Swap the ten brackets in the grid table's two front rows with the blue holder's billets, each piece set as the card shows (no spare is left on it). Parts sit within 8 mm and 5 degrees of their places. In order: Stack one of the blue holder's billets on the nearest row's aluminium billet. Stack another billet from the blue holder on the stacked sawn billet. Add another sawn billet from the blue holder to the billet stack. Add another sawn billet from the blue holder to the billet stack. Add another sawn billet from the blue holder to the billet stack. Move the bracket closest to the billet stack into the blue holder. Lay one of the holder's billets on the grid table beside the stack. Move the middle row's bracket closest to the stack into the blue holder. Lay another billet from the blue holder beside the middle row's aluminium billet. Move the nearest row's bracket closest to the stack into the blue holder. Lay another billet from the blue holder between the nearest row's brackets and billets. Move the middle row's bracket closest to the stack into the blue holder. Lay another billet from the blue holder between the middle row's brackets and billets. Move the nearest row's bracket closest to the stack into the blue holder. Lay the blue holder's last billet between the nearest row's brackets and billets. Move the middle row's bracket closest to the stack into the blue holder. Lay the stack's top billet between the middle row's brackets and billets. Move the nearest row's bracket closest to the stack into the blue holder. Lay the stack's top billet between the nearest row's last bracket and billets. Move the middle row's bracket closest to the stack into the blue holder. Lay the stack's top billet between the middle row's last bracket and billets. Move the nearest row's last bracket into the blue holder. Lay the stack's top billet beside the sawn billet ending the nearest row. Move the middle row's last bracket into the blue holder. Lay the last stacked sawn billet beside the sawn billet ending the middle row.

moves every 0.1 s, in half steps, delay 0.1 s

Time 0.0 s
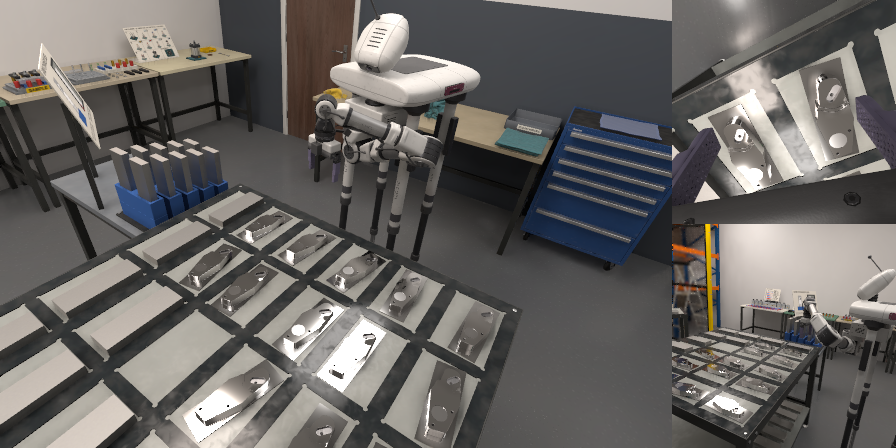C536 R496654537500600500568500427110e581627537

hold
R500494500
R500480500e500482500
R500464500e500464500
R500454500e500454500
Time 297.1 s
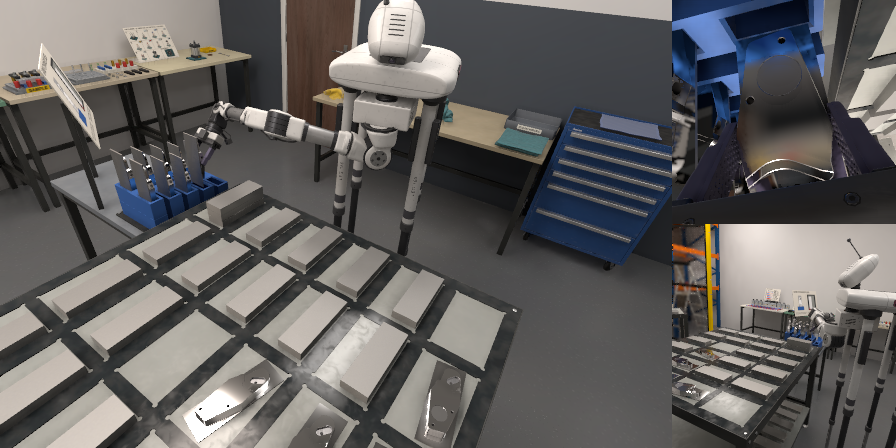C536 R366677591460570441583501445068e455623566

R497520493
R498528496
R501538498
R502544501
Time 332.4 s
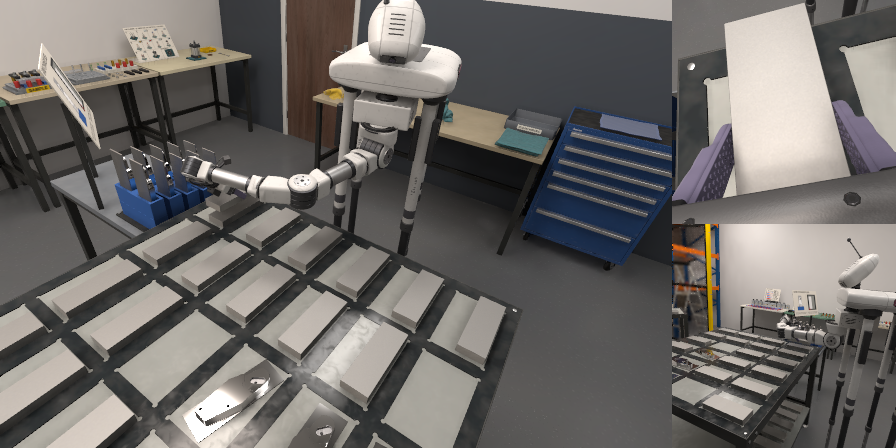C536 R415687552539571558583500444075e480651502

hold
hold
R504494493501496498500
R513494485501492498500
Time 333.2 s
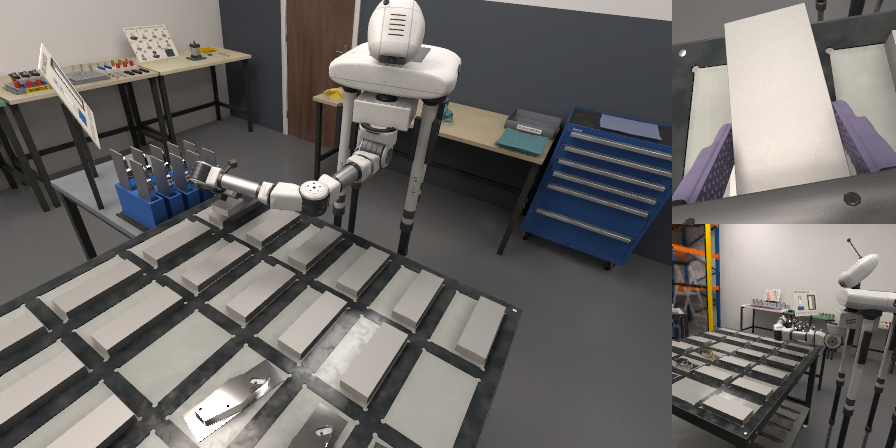C536 R423687543528571564592500460075e495653490

R561492423501462498500
R563492424501462498500
R564492423502464501500
R563492422502464501500
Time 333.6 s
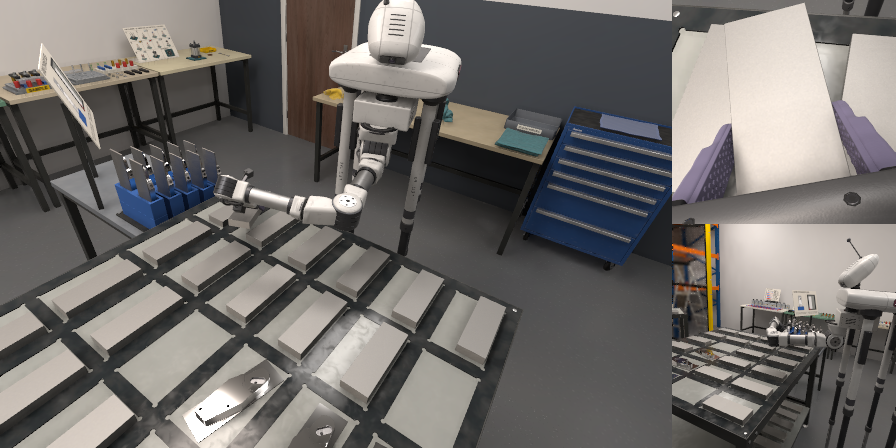C536 R437687527508571570599501487075e521655479

R561492420501462498500
R563492422501462498500
R564492420500462500500
R564492420502464501500e610500504
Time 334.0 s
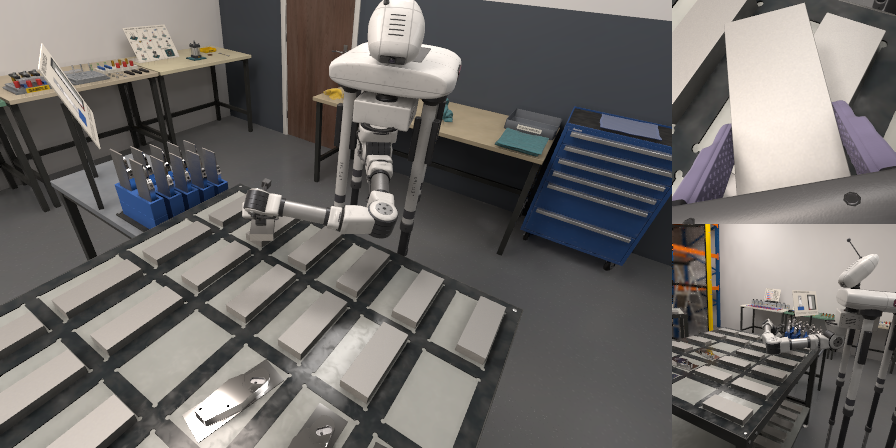C536 R450687510488571569599500517075e546657477

R564492420502464501500e606498511
R563494422501462498500e600498517
R562494419500462500500e594502522
R562492419502464501500e584504525
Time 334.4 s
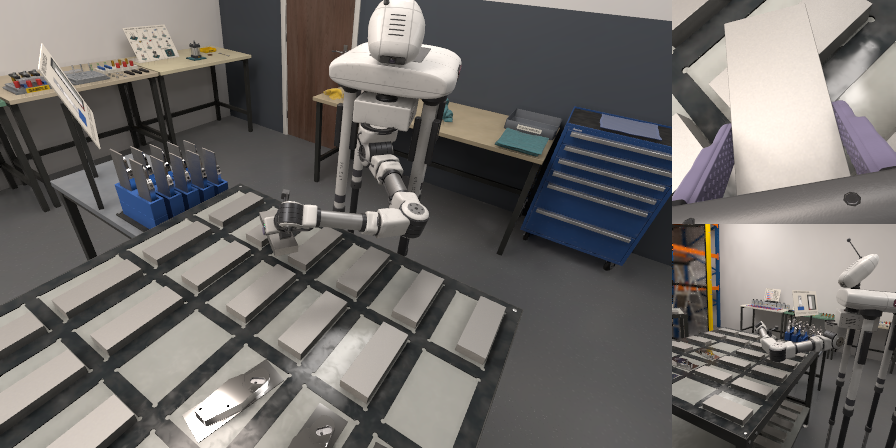C536 R464687492469571563590500544075e568657480

R565492418502464501500e579504529
R565494418500462500500e575500531
R565494418500462500500e570498533
R565494418500464500500e563498533
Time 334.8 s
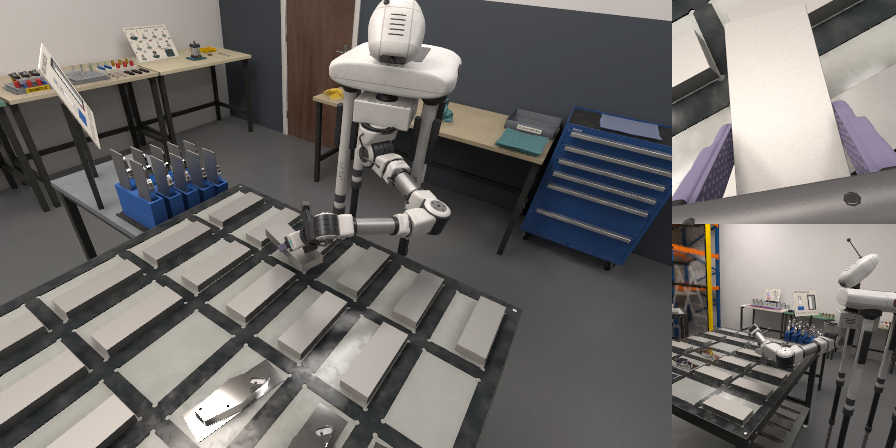C536 R479687475452571551574500568075e585658487

R565492418502464501500e557500534
R565492418502462501500e553498533
R566494417500462500500e546498531
R566494417500462500500e540498530
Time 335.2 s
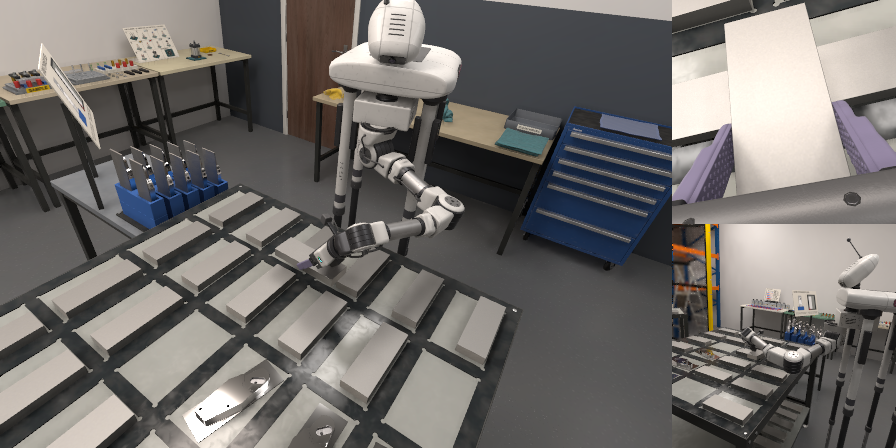C536 R493687457440571536552500586075e596657494

R566492417500462500500e535494526
R568492418500462500500e532490524
R569494416499462502500e527492521
R569494416499464502500e523496520
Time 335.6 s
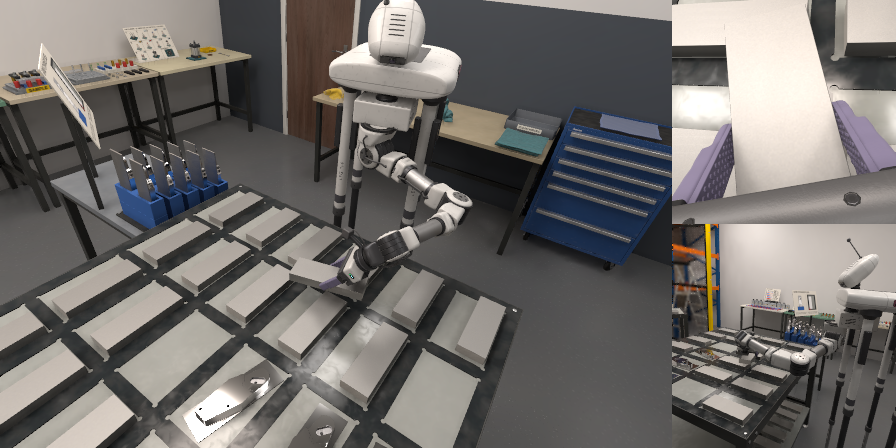C536 R508687439432571517525501597075e603656499

R568496418499464502500e519496518
R568494418502462501500e516494516
R570496417502462501500e510494509
R571494416499462502500e509494508
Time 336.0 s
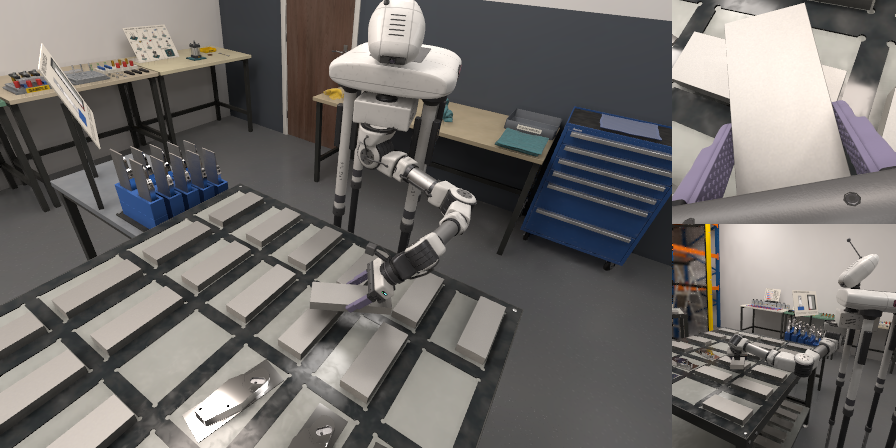C536 R523687421430571497497500600075e606655502

R570496417499462502500e505492503
R569496419500462500500e500494500
R572498418500462500500e496492495
R570500417499462502500e494488494
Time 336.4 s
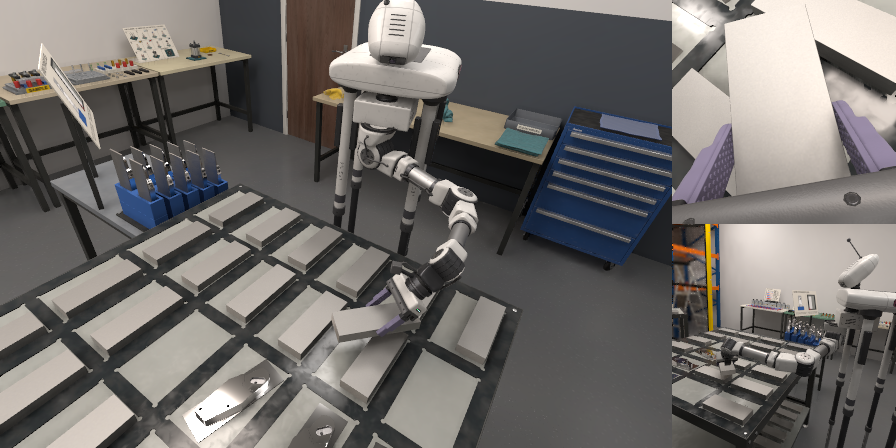C536 R539688403434571477468500595075e605654501

R572502418497462501500
R572502418498462499500
R572504418500462500500
R571506420499464502500
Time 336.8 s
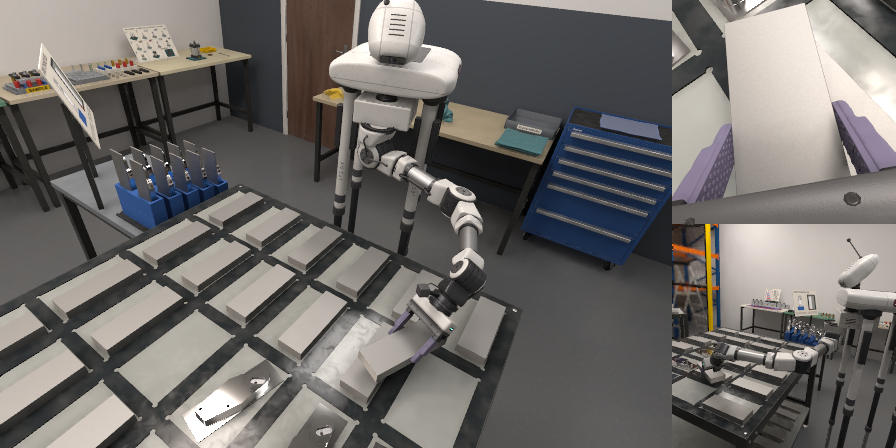C536 R555690385443571459442501582075e602652498

R573510421497464501500
R570510422498462499500
R560510432498468499500
R550506444497474501500
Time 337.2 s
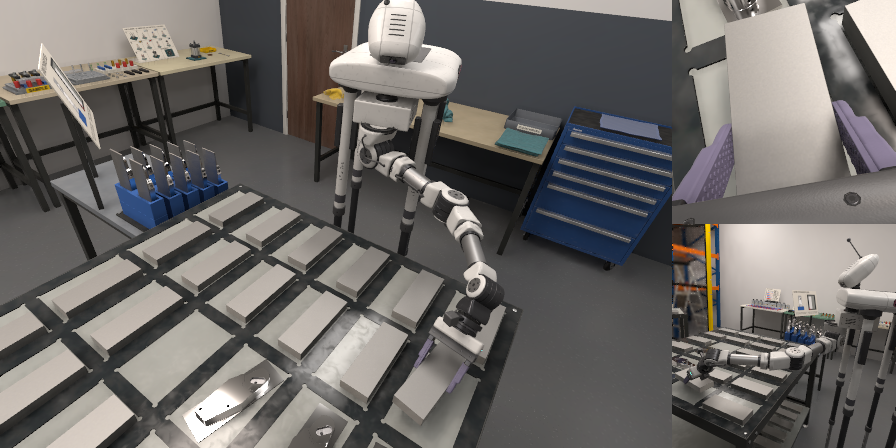C536 R570694368456571445423501564075e593652491

R535502463497482501500
R520494477498488499500
R507490490
hold
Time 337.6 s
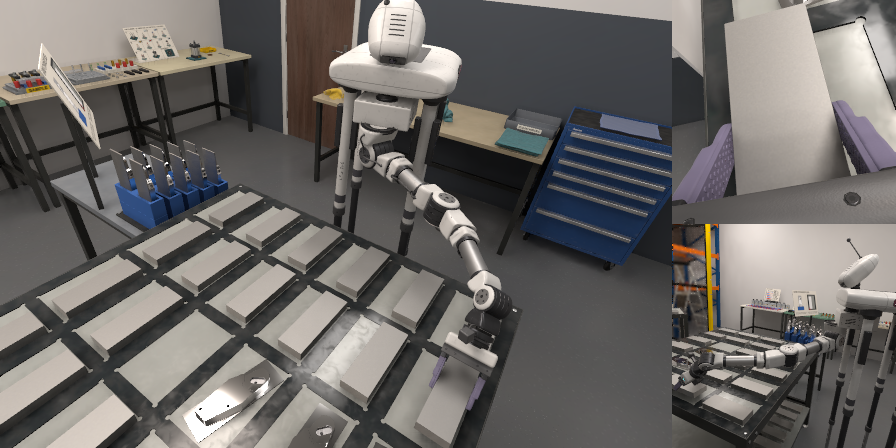C536 R576696363462571441417502556075e586652487

hold
R502492501499500502500
hold
hold
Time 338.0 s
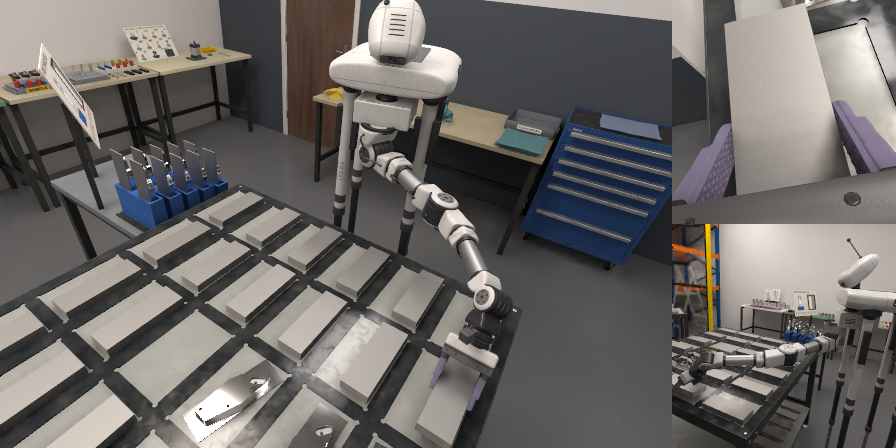C536 R576696363461571441417501556075e586652487

R499490502497500501500
hold
R502498504
R502512504496500502500
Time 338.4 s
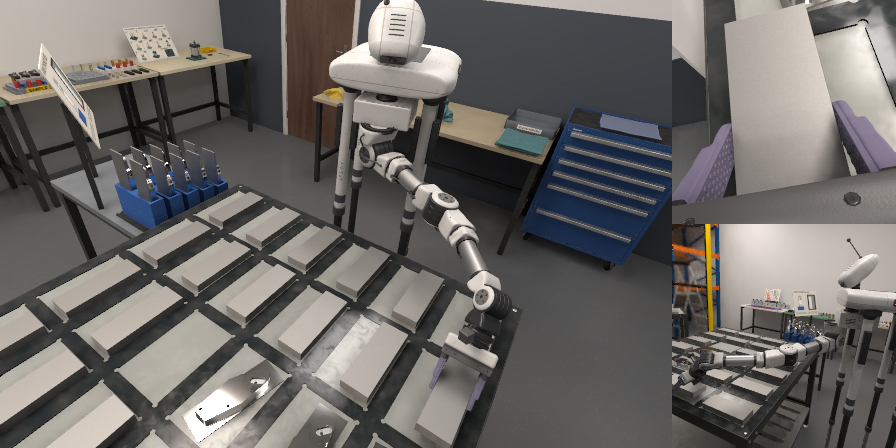C536 R576696363461570440417502556075e587652487

R501522503
R501524503
R501516503
R503504502
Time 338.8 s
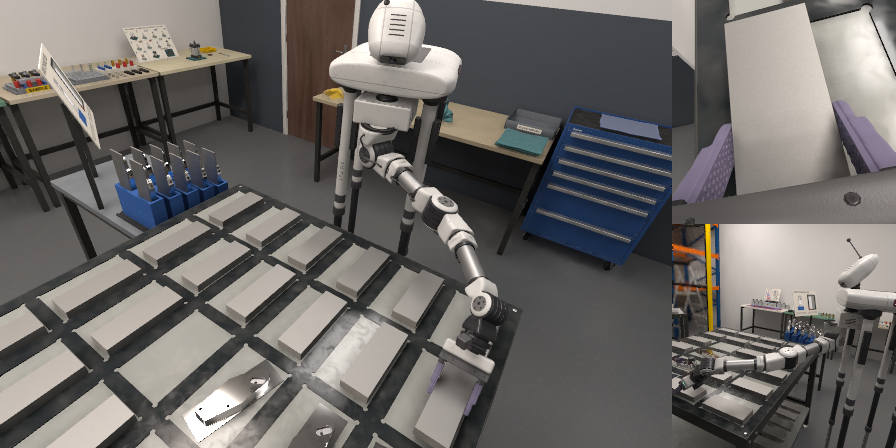C536 R576703363461570440417502556075e586656488

R505496503
R509494504
R509500501500500500513
hold
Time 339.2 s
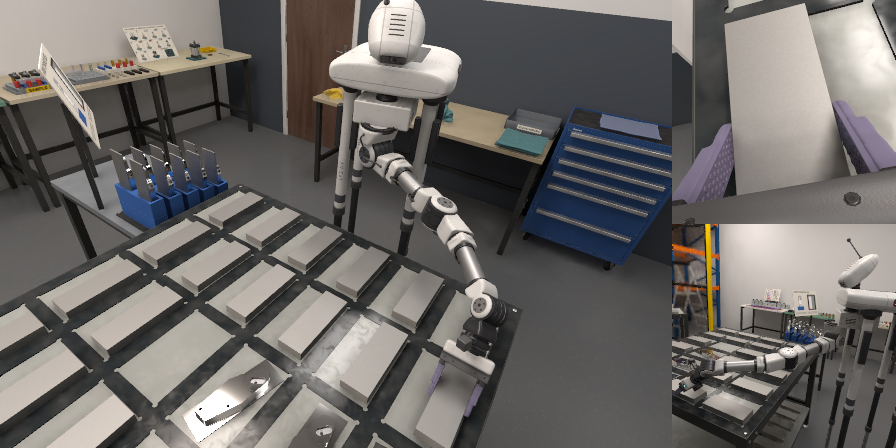C536 R577703363461570440417502555075e586656487

hold
hold
hold
hold
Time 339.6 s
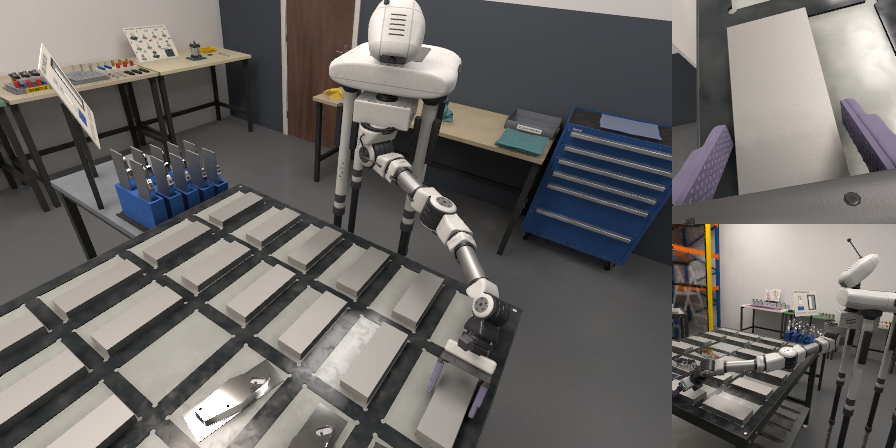C536 R577702363461570440417502556088e586656487

hold
hold
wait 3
R499502502
hold
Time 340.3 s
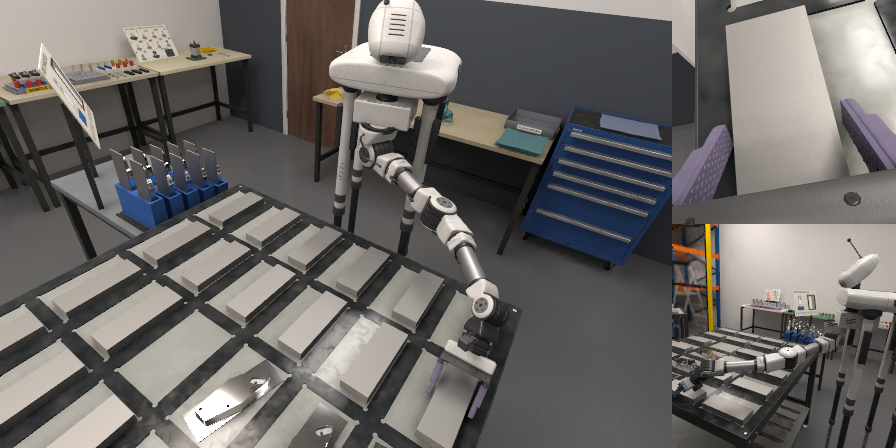C536 R577703363461570440417502556088e586656487

R500502500
hold
hold
R500492500
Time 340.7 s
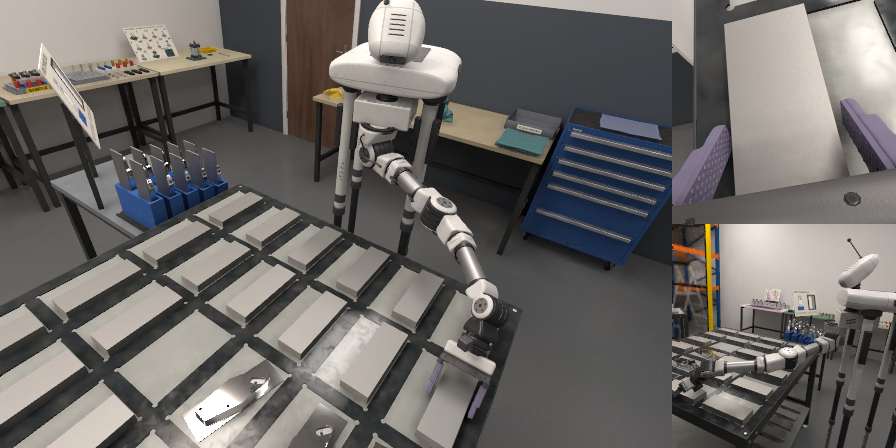C536 R577703363461570440417502556088e586656487

R500480500
R500464500
R502450501
R507434507
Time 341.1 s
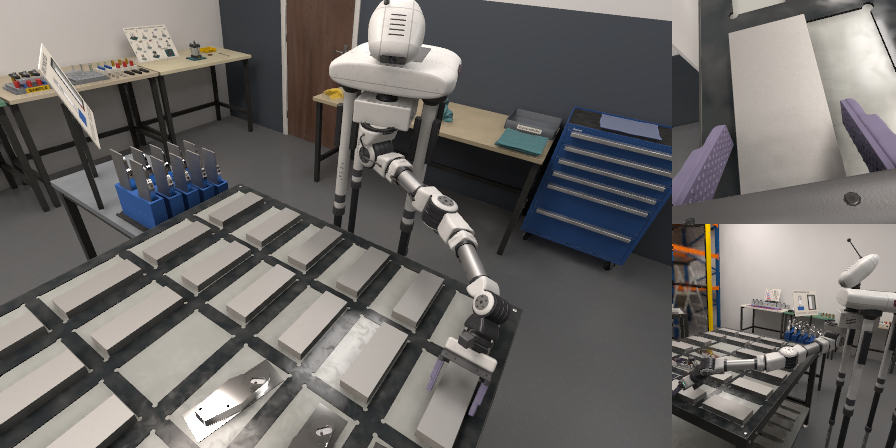C536 R577698363461570440417502556088e588653488

R512424515
R514416519
R513414521
R512424518
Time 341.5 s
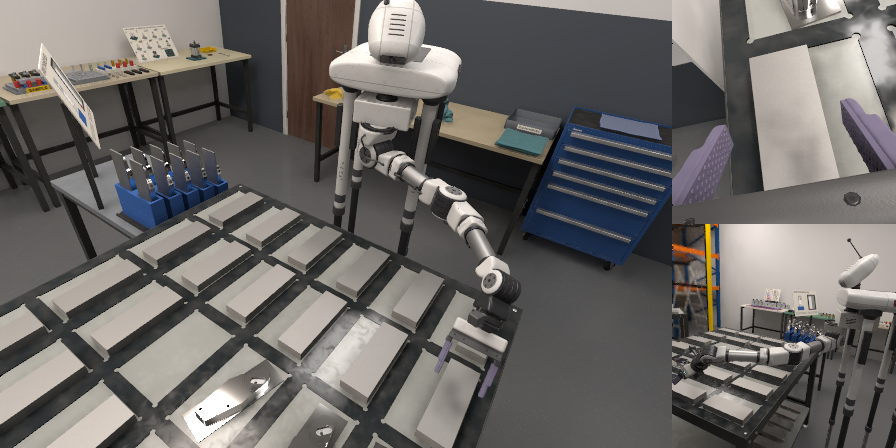C536 R579681366461570440417502555088e595644492

R512440515
R506460509
R503476507
R501490503
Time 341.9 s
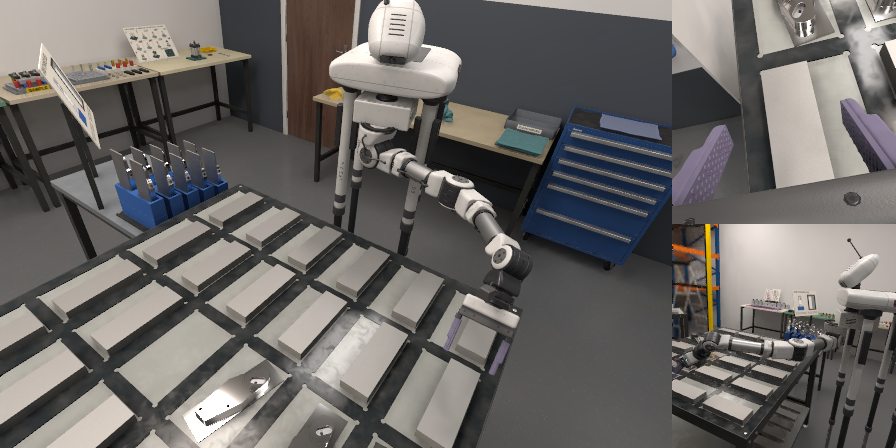C536 R581670369461570440417501555088e598639494

hold
hold
R500500500
hold
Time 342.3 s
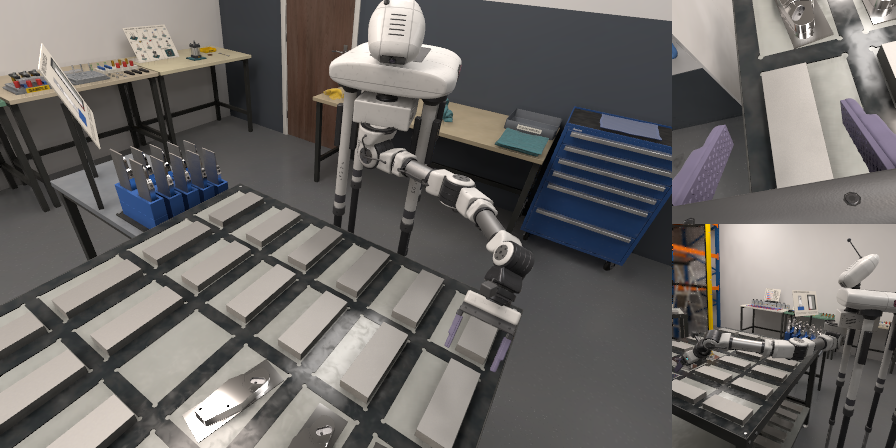C536 R581669370461570440417501556088e598639494

hold
hold
hold
hold
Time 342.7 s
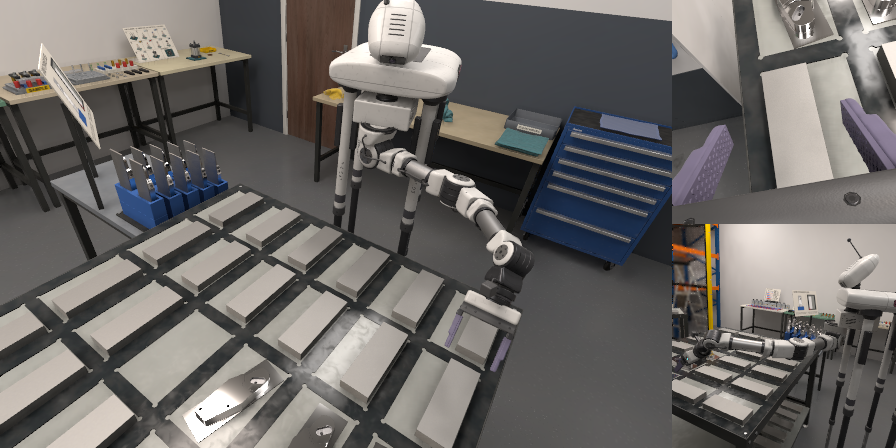C536 R581669370461570440417501556088e598639494

hold
hold
hold
hold
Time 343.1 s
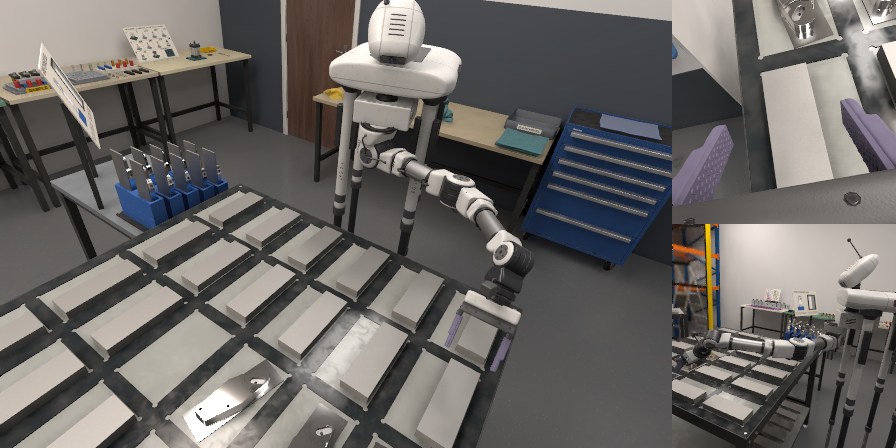C536 R581669370461570440417501556088e598639494

done
